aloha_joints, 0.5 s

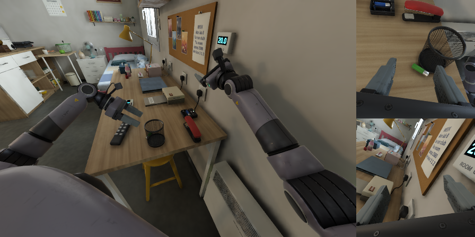R joints 70 -17 -38 50 -156 24 -30, 680 160 1033, 76 65 0, 51 -60 62, 94. L joints 12 61 8 94 -75 83 -53, 449 391 844, 38 -68 -62, -86 -51 4, 66. Torso joints 232. Camera 137 38 1171, 72 35 -60, 43 -90 0
[0.209, 1.068, 0.145, 1.641, -1.305, 1.449, -0.927, 0.71, 1.221, -0.290, -0.661, 0.877, -2.720, 0.419, -0.526, 1.00, 0.232]

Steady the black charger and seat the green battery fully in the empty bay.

[0.453, 0.985, -0.071, 1.403, -1.243, 1.700, -1.283, 0.90, 1.221, -0.290, -0.661, 0.878, -2.720, 0.418, -0.526, 1.00, 0.232]
